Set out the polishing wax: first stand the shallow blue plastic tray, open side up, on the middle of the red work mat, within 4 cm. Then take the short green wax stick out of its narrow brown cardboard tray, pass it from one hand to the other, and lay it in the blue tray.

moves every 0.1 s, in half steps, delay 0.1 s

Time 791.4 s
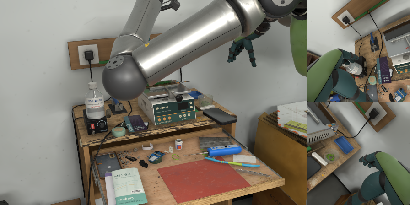C521 R582578565499600500441499581096t515488623i521606624m504606625r487607622l472604602e679553529 L483560508500600501560500420096t515512623i521394624m504394625r487393622l472396602e481548412

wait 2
Ri501500500r500489501l500498501
Ri502500500m501500500r500458494l502476507
Rm502500500r502436467l506446496
Rm502500500r503449447l507439468
Ri501500500r502476456l504462454
Rl502488463
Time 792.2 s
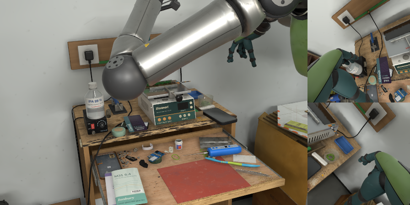C521 R582578565499600500441499581096t515488623i523606624m506606625r489543591l477551598e679553529 L483560508500600501560500420096t515512623i521394624m504394625r487393622l472396602e481548412

Rl500500483
Ri500498501r500501495l501500494
R496502506t500506501i500491501m500494500
R490508513501502502500t500511501i500486501m500488500
R482512520501504504500t500511501i500488500m500488500
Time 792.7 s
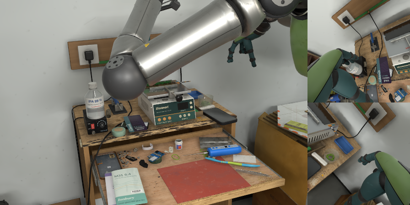C521 R582579565499600500441499581096t515489623i524602625m506605625r490540567l479539560e678553529 L483560508500600501560500420096t515512623i521394624m504394625r487393622l472396602e481548412

R475514525500504506500t500513500i500490499m500488500
R470518533500504506500t500513500i500489500m500488500
R466522539500504506500t500513500i500488500m500488500
R461524543503506507500t500513500i500487500m500488500
R460524546504506509500t500511500i500488500m500488500
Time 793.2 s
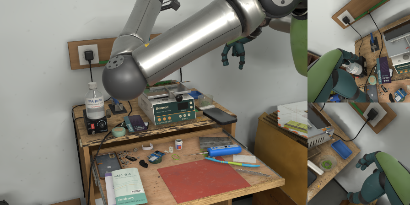C521 R573584574494600501444496583056t515511624i524580625m506583625r490540566l479539559e670555529 L483560508500600501560500420096t515512623i521394624m504394625r487393622l472396602e481548412

R458528546501506508500t500510500i500488500m500488500
R458530546501506508500t500509500i500488500m500488500
R456534543504508509500t500509500i500495500m500489500
R459536539504508509500t500509500i500496500m500495500
R461540537503506507500t500503500i500498500m500496500
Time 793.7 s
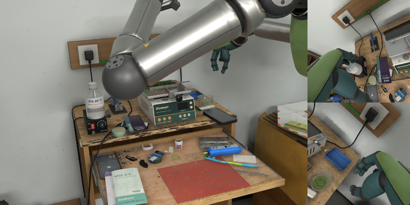C521 R563591586487599502450491586026t515524624i524564625m506567626r490540566l479539559e659556528 L483560508500600501560500420096t515512623i521394624m504394625r487393622l472396602e481548412

R461542532501506508500t500504500
R465542526502506510500t500503499i500497499m500497499
R469542520504506509500t501511497i499494498m500494498r500500497l500501498
R474540516503506507500t500502500i500499500m500499500r500500499l500501500
R475536514502506506500t500499501i500502501m500501501r500500501l500500501e468492495
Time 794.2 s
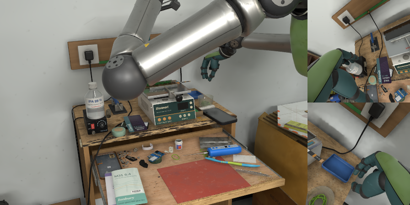C521 R552603594479598505456486589009t516535623i523559624m506560624r490540565l479539558e645557524 L483560508500600501560500420096t515512623i521394624m504394625r487393622l472396602e481548412

R478532511502506506500e473484502
R482526509r500500501e477484502
R486522508501502504500e478488500
R490518506501502504500e480490499
R493512503
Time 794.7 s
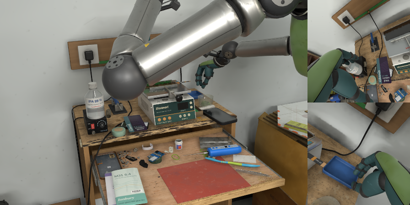C521 R547611597475597507460483590015t515532624i523562626m506562626r490540566l479539560e639553524 L483560508500600501560500420096t515512623i521394624m504394625r487393622l472396602e481548412

hold
R500500500
hold
hold
R497510499
R494528496e484494498
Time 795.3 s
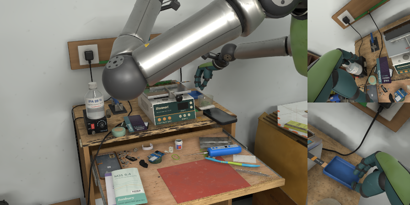C521 R546612597474596507460483590015t515532624i523562626m506562626r490540566l479539560e637553523 L483560508500600501560500420096t515512623i521394624m504394625r487393622l472396602e481548412

R493538494e479492495
R494536496e476494492
R494532496498502501500e477498490
R494524496
R497514497500500500500
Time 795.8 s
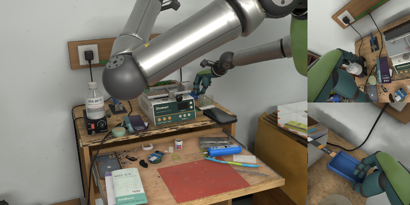C521 R544621596474596507461483590015t515532624i523562626m506562626r490540566l479539560e630552521 L483560508500600501560500420096t515512623i521394624m504394625r487393622l472396602e481548412

hold
hold
R500500500t500501500i500499500m500499500
Rt500505500i500495500m500495500
hold
Rt500505500i500494500m500494500
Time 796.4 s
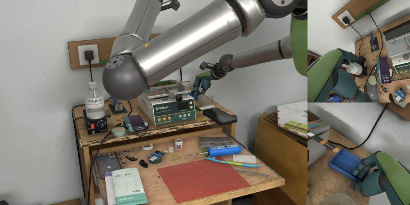C521 R544622596474596507461483590008t515535625i523558626m506558626r490540566l479539560e630552521 L483560508500600501560500420096t515512623i521394624m504394625r487393622l472396602e481548412

Rt500505500i500494500m500494500
Rt500505500i500494500m500494500
Rt500502500m500497500
Rt500505497i499497498m500499498r500500499l500500499
R502504499t501510496i499495497m500497497r500500497l501500497
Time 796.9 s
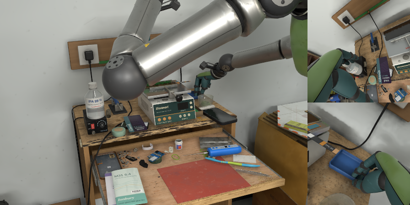C521 R544622596474596507461483590000t515538625i524554626m506553626r490540566l479539560e630552521 L483560508500600501560500420096t515512623i521394624m504394625r487393622l472396602e481548412

Rt501512495
Rt501508497i499496498m500498499r500500497
Rr500500497l501500497
hold
Rr500500497
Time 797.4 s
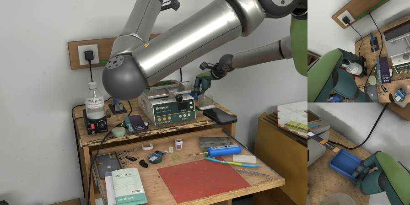C521 R544623596474596507461483590000t516539624i524554625m506553624r490540561l479539555e630552521 L483560508500600501560500420096t515512623i521394624m504394625r487393622l472396602e481548412

Rr500500497l500500498
hold
R501490502r500501497l500501498
R505474502e528488521
R509452501e548480535
R514434499t501508498i499495499r500501499l500501499e562478538
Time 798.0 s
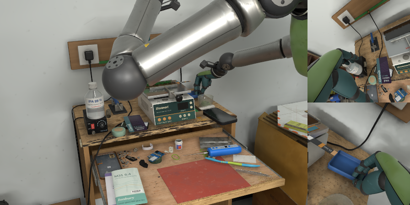C521 R545619596474596507461483590000t515539624i524554625m506554625r490541558l479540552e635550525 L483560508500600501560500420096t515512623i521394624m504394625r487393622l472396602e481548412

R527438475500498500500
R541460439500496500500t501509497i499494498m500496498r499501499
R546484414498494501500t501510496i498493497r499501499l500501499
R547496405498494501500t501511496m499495498
R546502403500494500500r500501499
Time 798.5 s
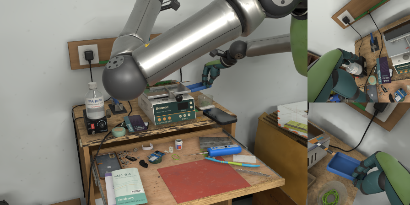C521 R554607582474596506458483589000t515540624i523553625m507554625r490542556l478542551e660553530 L483560508500600501560500420096t515512623i521394624m504394625r487393622l472396602e481548412

R546504403500492500500
R543504400498492501500
R536506400497494499500
R526508396499492498500e539524479
R514510392500492500500e526524479
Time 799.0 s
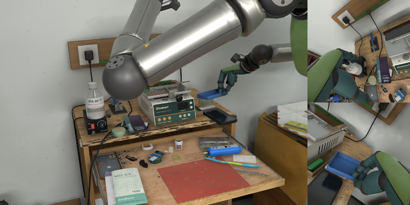C521 R566608555473596505453482587000t515540624i523554625m506554625r490543556l478542551e677561524 L483560508500600501560500420096t515512623i521394624m504394625r487393622l472396602e481548412

R502512394498492501500e508528477
R491514394497492499500t502509497i499495498m500496498e492532475
R479516397499494498500t502507498m500497499e477534474
R470516400500494500500e466536473
R464518402500494500500t501507498e458536469
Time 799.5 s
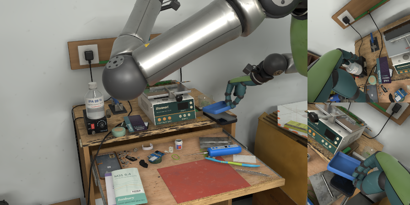C521 R564612526473596503448483583000t515539624i523554625m506554625r490543556l478542551e674569517 L483560508500600501560500420096t515512623i521394624m504394625r487393622l472396602e481548412

R462518403500494500500e453534467
R462516401500494500500e450534464
R462516403500492500500e449532462
R462518403e449530457
R462518403498494501500e448530454
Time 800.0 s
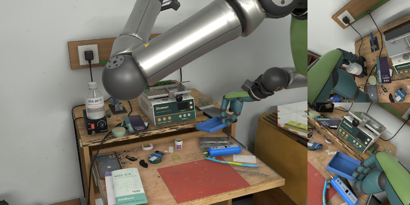C521 R554616501473596502443483580000t515539624i523554625m506554625r490543556l478542551e663577509 L483560508500600501560500420096t515512623i521394624m504394625r487393622l472396602e481548412

R462524401500494500500e446528450
R463530405500494500500e447524447
R467540414500494500500e464534430
R472548434500494500500e491544409
R482556453t502509497m500496498e509542407
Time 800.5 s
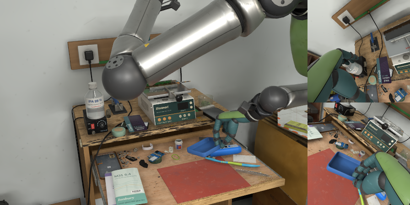C521 R544625473473596500438483577000t515539624i523554625m506554625r490543556l478542551e650588488 L483560508500600500560500420096t515512623i521394624m504394625r487393622l472396602e481548412

R491558478t502511496i499494497m500495497e516532421
R499556492e519524437
R501546497e517516450
R500528500i499493498e511510468
R501510502t501507498i499495499m500497499
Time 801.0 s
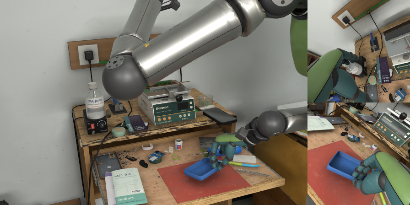C521 R542639469474596500438483576000t515540624i523554625m506554625r490543556l478542551e654594472 L483560508500600501560500420096t515512623i521394624m504394625r487393622l472396602e481548412

hold
hold
R500500500m499496498
R500504500501500504500
R501508497504500509500
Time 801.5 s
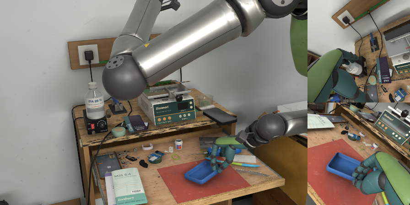C521 R542640469473596500438483576000t515539624i524554626m507554625r490543556l478542551e654594472 L483560508500600501560500420096t515512623i521394624m504394625r487393622l472396602e481548412

R500512496507500512500
R500514496508500514500
R502514495507500512500
R503510497504500509500e506500504
R501504497502500506500e501498513
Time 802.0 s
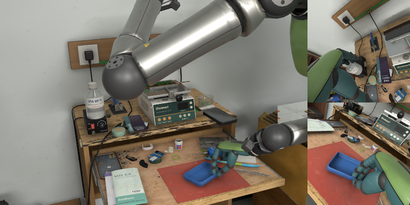C521 R542643468463593505440472575000t515539624i523554626m506554625r490543556l478542551e657595471 L483560508500600501560500420096t515512623i521394624m504394625r487393622l472396602e481548412

R500502500
R500500500
hold
hold
R500502500t501505499i499496499m500498499
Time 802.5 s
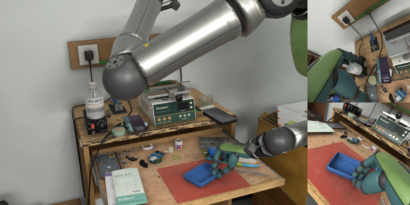C521 R542643468461592506441470575000t515539624i523554626m506554625r490543556l478542551e657594472 L483560508500600501560500420096t515512623i521394624m504394625r487393622l472396602e481548412

Rt500502500i500499500m500499500
Rt500499500i500501500m500501500
R500502500t500499500i500501500m500501500
Rt500498500i500502500m500502500
R500498500t500497500i500503500m500503500
R500482500t500494500i500507500m500507500r500499501l500499501
